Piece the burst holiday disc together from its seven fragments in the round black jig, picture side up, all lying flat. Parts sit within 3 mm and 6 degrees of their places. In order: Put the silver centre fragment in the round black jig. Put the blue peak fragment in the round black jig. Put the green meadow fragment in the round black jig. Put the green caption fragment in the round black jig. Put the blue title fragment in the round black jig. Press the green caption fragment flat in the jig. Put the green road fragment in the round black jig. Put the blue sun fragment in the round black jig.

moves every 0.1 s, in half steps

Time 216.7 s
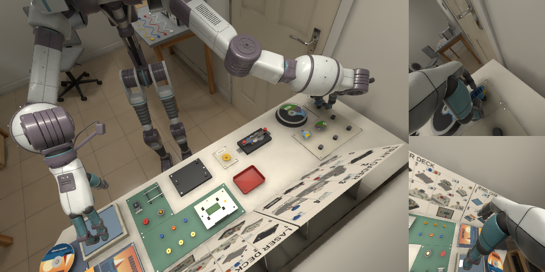C552 R414639300500600500522500402119t521486652i530630654m506630655e327637387 L616704443499600502537502407016t524467633i525416635m508445584e520617428

L474498484501576498500
L473498486501582498500e372534428
L473498486501586498500e371530437
L473500483502586497500e377526449
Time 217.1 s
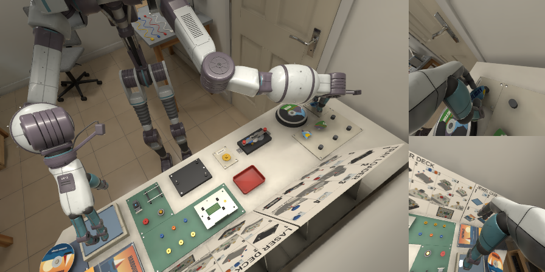C552 R414639300500600500522500402119t521486652i530630654m506630655e327637387 L611703440499600501482501402016t524467633i525416635m508445584e497622414

L473500486502586497500e385522457
L474500484502584497500e398512464
L477500488502580497500
L479500488500574497500e441474470
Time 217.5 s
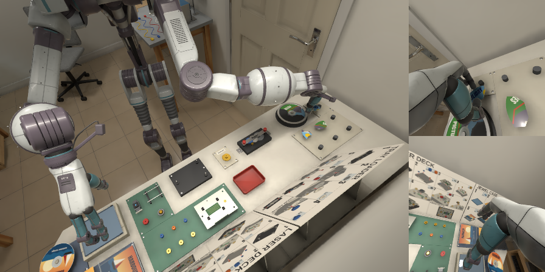C552 R414639300500600500522500402119t521486652i530630654m506630655e327637387 L606703437501600502432502427016t524467633i525416635m508445584e477625407

L483500490500566497500e471436462
L486500492500556497500e495412462
L485504494501550498500e508418471
L485502494500548500500e502456484
